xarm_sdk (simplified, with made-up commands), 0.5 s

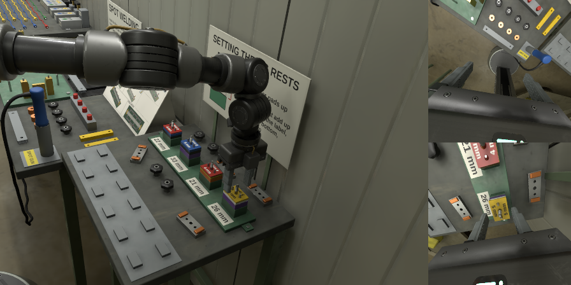R 531 -647 97, 0 0 -100, 94 -34 0, 50. L 352 160 349, 0 0 -100, 0 -100 0, 110. Base. Camera -126 -1008 683, 70 48 -53, 61 -79 10
right.set_servo_cartesian([530.6, -646.7, 96.9, -179.9, -0.1, 69.9])
right.set_gripper_position(388)
left.set_servo_cartesian([352.5, 159.5, 349.1, -180.0, 0.0, 0.0])
left.set_gripper_position(850)
base.move(0.0, 0.0, 0.0)

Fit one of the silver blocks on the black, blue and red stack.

right.set_servo_cartesian([465.9, -620.4, 103.5, -179.9, 0.0, 74.3])
right.set_gripper_position(327)
left.set_servo_cartesian([352.2, 160.0, 349.1, -180.0, 0.0, 0.0])
